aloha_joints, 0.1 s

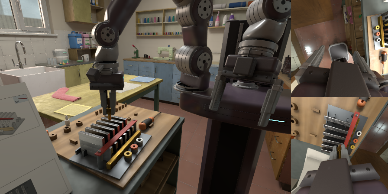R joints 38 6 24 114 -1 35 114, 309 -389 156, 1 -2 -100, -48 88 -2, 14. L joints -50 -7 21 124 -17 28 41, 288 -39 214, 27 -11 -96, -40 -92 -1, 94. Torso joints 738. Base. Camera 678 -71 365, -84 -43 -33, -46 89 1
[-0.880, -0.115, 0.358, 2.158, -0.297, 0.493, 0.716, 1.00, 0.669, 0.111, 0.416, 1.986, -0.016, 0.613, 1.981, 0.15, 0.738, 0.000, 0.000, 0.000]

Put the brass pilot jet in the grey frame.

[-0.879, -0.115, 0.358, 2.158, -0.295, 0.492, 0.713, 1.00, 0.507, 0.081, 0.438, 2.032, 0.003, 0.573, 2.085, 0.00, 0.738, 0.000, 0.000, 0.000]
